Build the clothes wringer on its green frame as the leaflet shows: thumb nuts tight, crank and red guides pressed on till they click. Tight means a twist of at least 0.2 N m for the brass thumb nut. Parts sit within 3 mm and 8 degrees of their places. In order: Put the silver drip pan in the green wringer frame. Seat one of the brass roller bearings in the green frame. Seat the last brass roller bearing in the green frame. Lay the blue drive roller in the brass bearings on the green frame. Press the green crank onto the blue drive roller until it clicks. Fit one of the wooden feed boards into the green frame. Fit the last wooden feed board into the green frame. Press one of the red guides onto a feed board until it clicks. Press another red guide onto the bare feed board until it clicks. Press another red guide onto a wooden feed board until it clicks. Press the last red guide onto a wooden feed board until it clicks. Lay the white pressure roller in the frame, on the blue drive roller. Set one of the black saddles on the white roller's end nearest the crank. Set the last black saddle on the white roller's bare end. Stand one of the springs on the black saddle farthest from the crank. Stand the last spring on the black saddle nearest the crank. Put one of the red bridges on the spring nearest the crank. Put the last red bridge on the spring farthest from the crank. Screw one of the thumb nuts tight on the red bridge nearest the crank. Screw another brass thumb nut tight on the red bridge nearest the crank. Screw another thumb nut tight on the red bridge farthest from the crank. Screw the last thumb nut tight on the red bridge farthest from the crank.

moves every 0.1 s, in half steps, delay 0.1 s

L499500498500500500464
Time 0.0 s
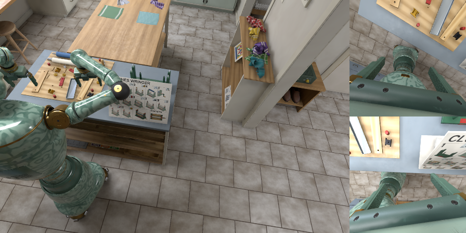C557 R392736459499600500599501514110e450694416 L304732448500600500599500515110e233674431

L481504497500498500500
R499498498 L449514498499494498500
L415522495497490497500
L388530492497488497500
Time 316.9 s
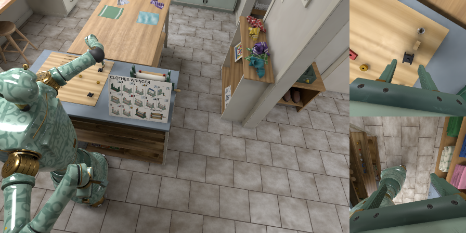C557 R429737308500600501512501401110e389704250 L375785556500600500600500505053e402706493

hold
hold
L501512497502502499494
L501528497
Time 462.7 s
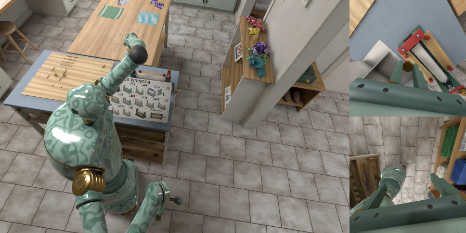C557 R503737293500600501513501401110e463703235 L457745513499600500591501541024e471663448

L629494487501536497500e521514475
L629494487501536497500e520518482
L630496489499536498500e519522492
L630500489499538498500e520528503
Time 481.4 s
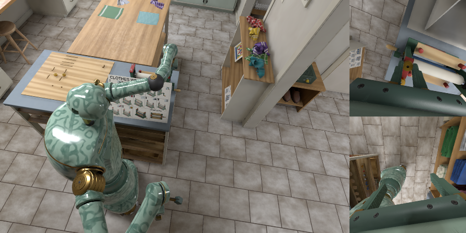C557 R503737294500600501513501401110e462703235 L514755507500600500401500511022e492700438

L499498498502564499500
hold
L497498499500504500500
hold
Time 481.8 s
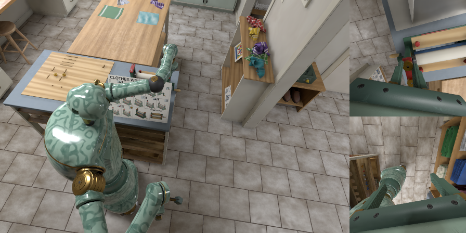C557 R503737294500600501513501401110e462703235 L514755507500600500417500555022e493702438

L497498499500492500517
L497498499500456500500
L497498499500416500500
L499498498500396500500e496480497
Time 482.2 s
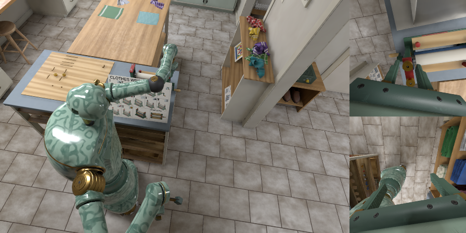C557 R503737293500600501513501401110e462703235 L514754507500600500410500544039e493702438

L500500500500394500500
L500498500500394500500
L498500501499394498500
L498498501499394498500
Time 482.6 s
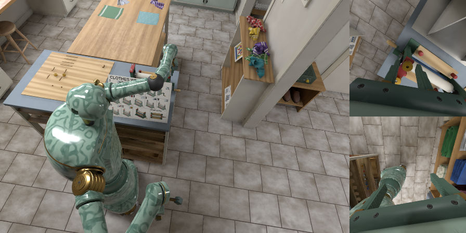C557 R503737293500600501513501401110e462703235 L514754507500600500405500469039e492698438

L499498498498394501500
L500498500498392501500
L498500501500392500500
L498500501500394500500e496484500
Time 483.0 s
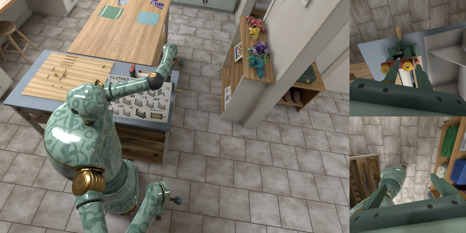C557 R503737293500600501513501401110e462703235 L514754507500600500455500411039e492696438

L499498498500394500500
L500498500500394500500
L498500501500394500500
L498500501499394498500
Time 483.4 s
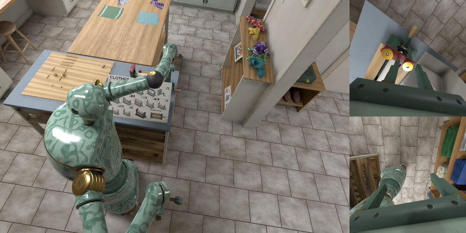C557 R503737293500600501513501401110e462703235 L514754507500600500540500408039e491694439

L498498501499394498500
L498498501498394501500
L499500498498394501500e497490506
L499500498500394500500
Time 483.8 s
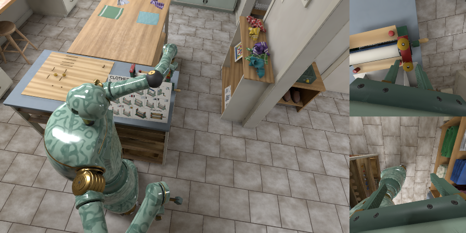C557 R503737293500600501513501401110e463703235 L513754507500600500589500455039e491693439

L500498500500392500500
L500498500500392500500
L498498501500394500500
L498500501500394500500
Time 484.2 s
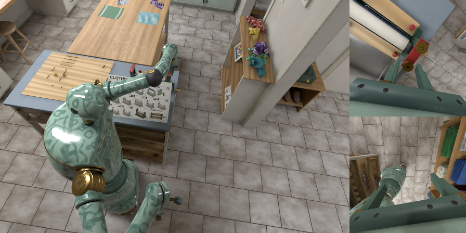C557 R503738293500600501513501401110e462703235 L514754507500600500595500531039e490692439

L498500501500400500500e496492502
L499498498500436500500
L499498498
hold
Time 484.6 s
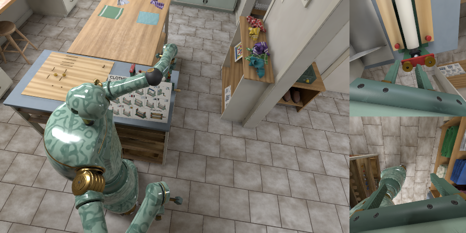C557 R503737293500600501513501401110e462703235 L513754507500600500556500583039e490690440

hold
L500500500502524499460
L500500500502566499500
L500500500500596500500
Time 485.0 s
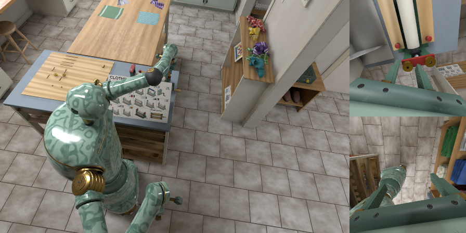C557 R503737293500600501513501401110e462703235 L513754507500600500560500580039e490690439

L500498500500606500500
L500498500500606500500
L500498500500606500500
L500498500500606500500
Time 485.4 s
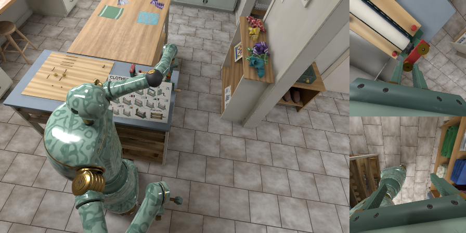C557 R503737293500600501513501401110e462703235 L514754507501600500598499519023e490692439

L500498500500606500500
L498498501500608500500
L498498501500608500500
L498498501502606499500
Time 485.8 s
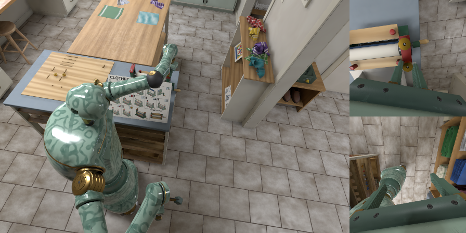C557 R503737293500600501513501401110e462703235 L514754507500600500577499436023e491695439

L498498501502606499500
L498498501500606500500
L498498501501606502500
L498498501502606499500
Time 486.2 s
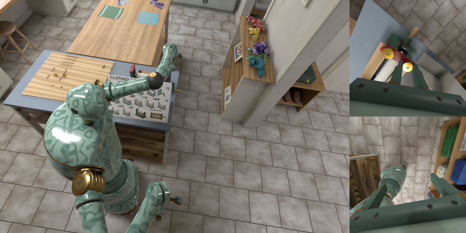C557 R503737293500600501513501401110e462703235 L514754507501600499519499402023e492697439

L498498501502608499500
L498498501502608499500
L498498501503606501500
L498498501500606500500
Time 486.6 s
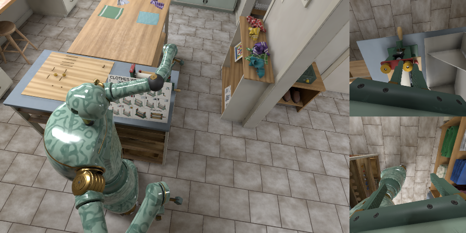C557 R503737293500600501513501401110e462703235 L514755507501600499436500423023e493701438

L498498501500606500500
L500496500502606499500
L500496500502606499500
L500496500502606499500
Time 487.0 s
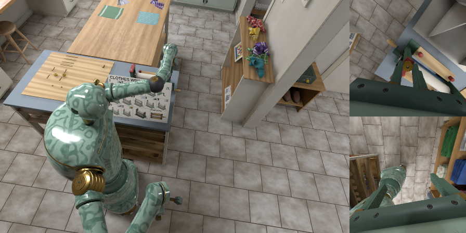C557 R503737293500600501513501401110e462703235 L514755507500600499402500481023e493703438

L500496500502608499500
L500496500502584499500
L500496500502542499500
hold
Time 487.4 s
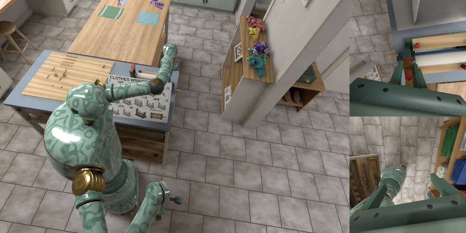C557 R503737294500600501513501401110e462703235 L513755507500600499414500551023e493707438

hold
L500496500500456500517
L500496500500412500500
L498498501500394500500
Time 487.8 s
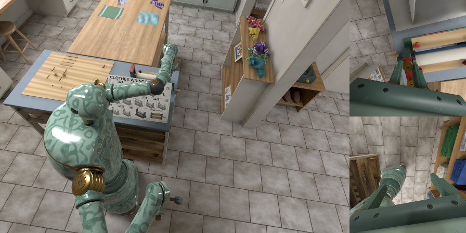C557 R503737293500600501513501401110e462703235 L514754507500600499411500546039e493707438

L498500501500394500500
L498500501500394500500
L500500500501394502500
L499500498500394500500
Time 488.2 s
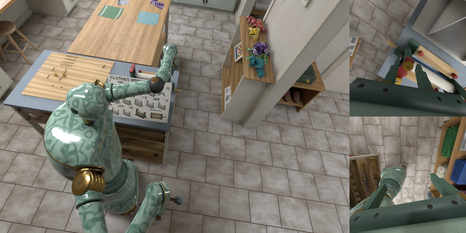C557 R503737293500600501513501401110e462703235 L514754507500600500405500470040e493704438

L499500498500394500500e497480499
L498498501500392500500
L498498501500394500500
L498498501498394501500
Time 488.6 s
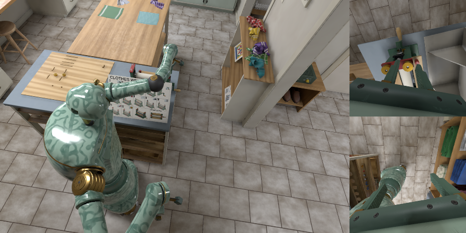C557 R503737293500600501513501401110e462703235 L514754507500600500454500411040e492700438

L500500500498394501500
L500500500500394500500
L498500501500394500500
L500498500500392500500
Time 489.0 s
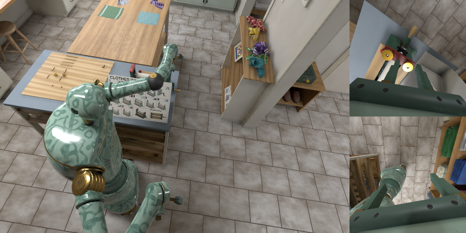C557 R503737293500600501513501401110e462703235 L514754507500600500530500405040e492698439

L498498501500394500500
L500500500500394500500
L500500500500394500500e496482505
L498498501500394500500
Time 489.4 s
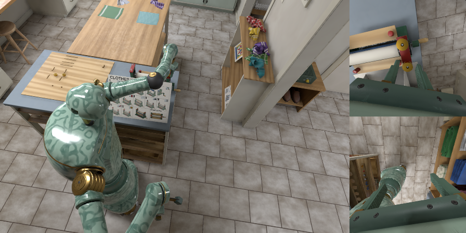C557 R503737293500600501513501401110e462703235 L514755507500600500593500463040e491695439

L498498501500400500500
L500498500500436500500
hold
hold
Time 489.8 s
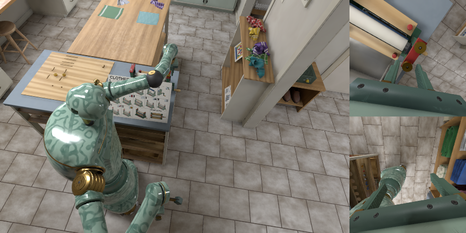C557 R503737293500600501513501401110e462703235 L514754507500600500598500518040e491694439

L499500498500500500500
hold
hold
L498498501500508500460
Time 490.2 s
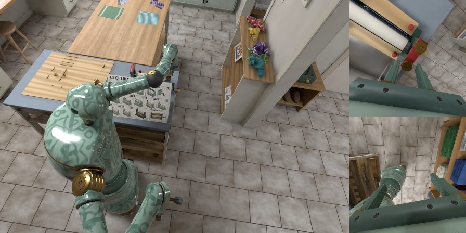C557 R503737293500600501513501401110e462703235 L514754507500600500598500520040e491694439

L498498501500544500500
L500498500499582498500
L500498500499602498500
L500498500500606500500
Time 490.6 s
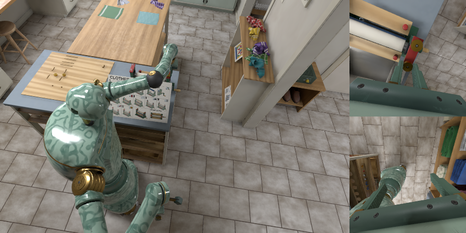C557 R503737293500600501513501401110e462703235 L514754507500600499599500490023e491694439

L500498500500606500500
L500498500500604500500
L500498500500604500500
L500498500499606498500
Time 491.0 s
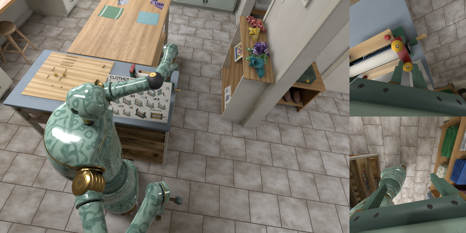C557 R503737293500600501513501401110e462703235 L514754507499600500556500417023e492698439

L498498501499606498500
L498498501500604500500
L498498501500606500500
L498498501502606499500
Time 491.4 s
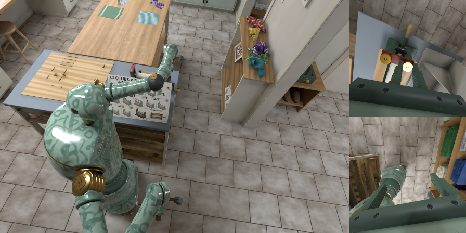C557 R503737293500600501513501401110e462703235 L514755507500600499491499400023e492700438

L498498501502604499500
L499498503500604500500
L499498503500606500500
L500498500502606499500
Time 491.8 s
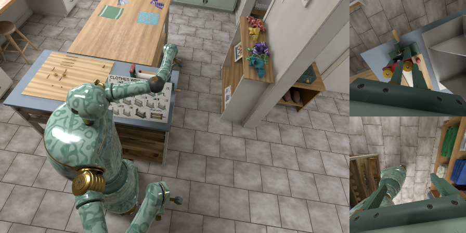C557 R503737293500600501513501401110e462703235 L514755507500600499418499443023e493704438

L500498500501604497500
L500496500499604498500
L500496500500606500500
L500496500500600500500
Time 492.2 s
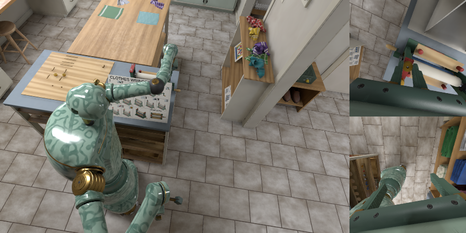C557 R503737294500600501513501401110e462703235 L513755507500600499400500506023e493707439

L501496502502562499500
hold
hold
L501496502500500500500
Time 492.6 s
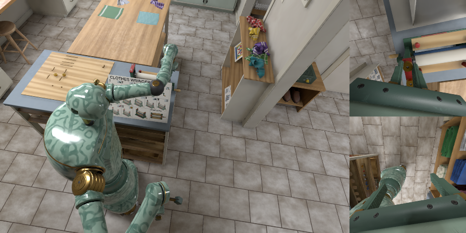C557 R503737293500600501513501401110e462703235 L513755507499600499414500551022e493710439

hold
hold
L500500500500500500500
hold
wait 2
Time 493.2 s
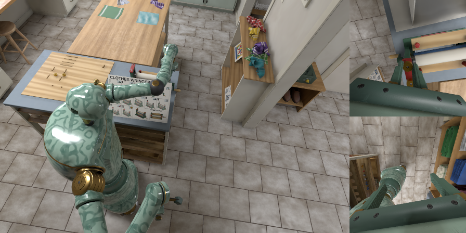C557 R503737293500600501513501401110e462703235 L513755507499600499415500552022e493710439

L500500500500500500500
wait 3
L500500500500492500517
L500498500502454499500
L500496500502416499500
L498496501500396500500
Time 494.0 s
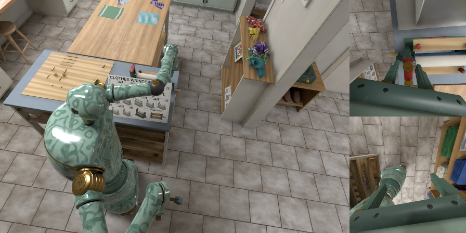C557 R503738293500600501513501401110e462703235 L514755507499600499403499523039e493709439

L498498501500394500500
L498500501501394502500
L500498500501394502500
L500498500500392500500
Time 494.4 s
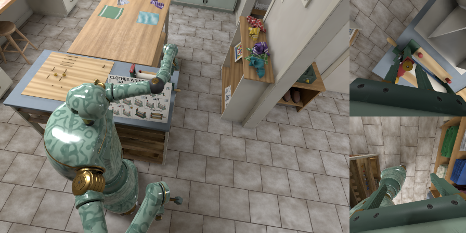C557 R503737293500600501513501401110e462703235 L514755507499600499410499456039e493706439

L500500500500394500500
L498500501501394502500
L498498501501394502500
L499498498500394500500
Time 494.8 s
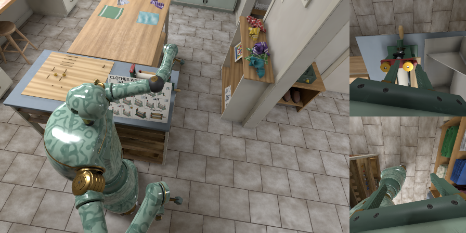C557 R503737293500600501513501401110e462703235 L514755507499600499467499405039e493703439

L500498500500394500500
L500500500501392502500e496482502
L500500500501392502500
L500498500500394500500
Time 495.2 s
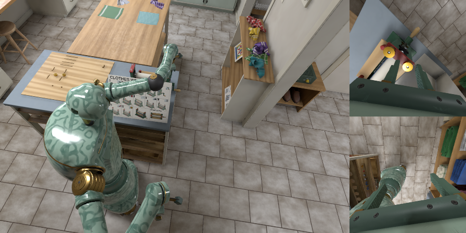C557 R503737293500600501513501401110e462703235 L514754507499600499544500410039e492699439

L498498501500394500500
L498498501500394500500
L498500501501394502500
L500500500501394502500
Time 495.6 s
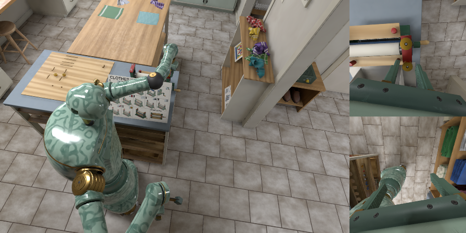C557 R503737293500600501513501401110e462703235 L514754507499600499597501477039e491697439

L500500500500394500500
L500498500502394499500
L497498499500392500500
L499498498501394502500e496486502
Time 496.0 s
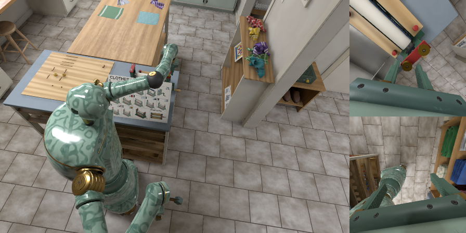C557 R503737293500600501513501401110e462703235 L514754507499600499590501544039e491695439

L500500500501400502500
L500498500500436500500
hold
hold
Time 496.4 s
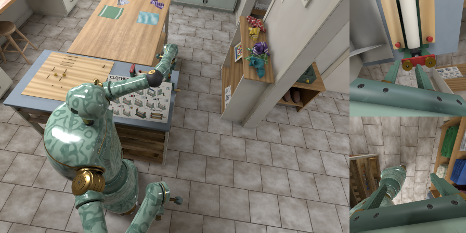C557 R503737293500600501513501401110e462703235 L514754507499600499551501586039e491693440

hold
L498500501500522500460
L498500501500560500500
L500500500501586497500
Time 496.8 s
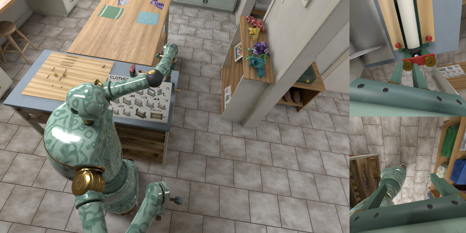C557 R503737293500600501513501401110e462703235 L514754507499600499561502579023e491693440

L500500500499596498500
L500498500500598500500
L501498502500598500500
L501498502499598498500
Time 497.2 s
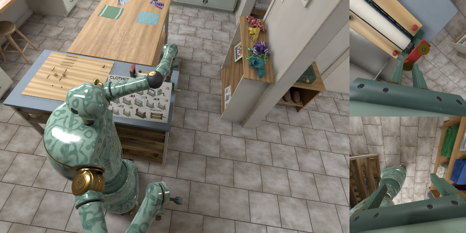C557 R503737293500600501513501401110e462703235 L514754507499600499599501512023e491696439

L500498500499598498500
L500498500499598498500
L500498500499596498500
L500498500499584498500
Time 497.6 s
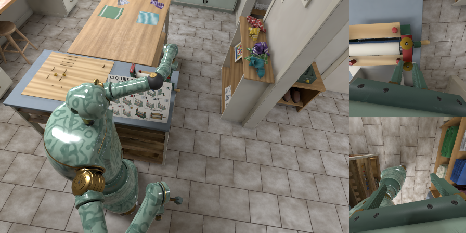C557 R503737293500600501513501401110e462703235 L514754507499600499583500444022e492698439

L501498502499564498500
L500498500499548498500
L500498500501542497500
L500498500500542500500
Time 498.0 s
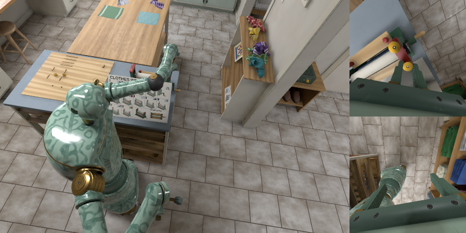C557 R503737293500600501513501401110e462703235 L514755507499600499554500416022e492700439

L500498500500540500500
L500498500500540500500
L500498500499542498500
L500498500499542498500
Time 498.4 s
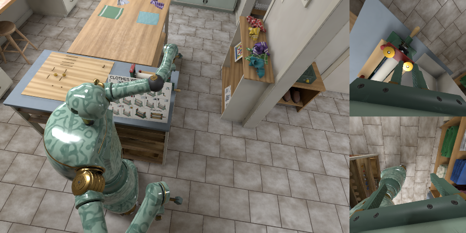C557 R503737293500600501513501401110e462703235 L514755507499600499530500405022e492701439

L500498500500540500500
L500498500500540500500
L500498500500542500500
L500498500499542498500
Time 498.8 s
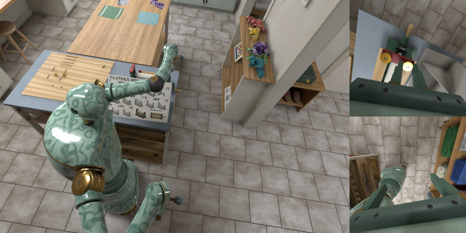C557 R503737293500600501513501401110e462703235 L514755507499600499499499400022e493702438

L498498501499542498500
L498498501500540500500
L500498500500540500500
L500498500500542500500
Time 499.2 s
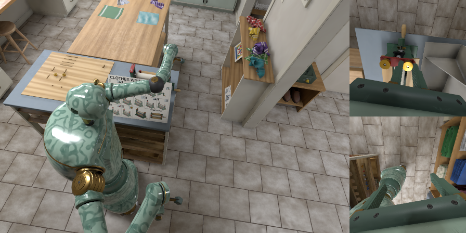C557 R503737293500600501513501401110e462703235 L514755507499600499466499406022e493704438

L500498500500542500500
L500498500500542500500
L500498500499542498500
L500498500499542498500
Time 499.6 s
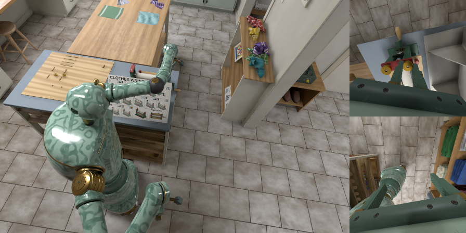C557 R503737293500600501513501401110e462703235 L514755507499600499439499421022e493706438

L498498501500542500500
L500498500500536500500
L500498500500524500500
L500500500500492500500
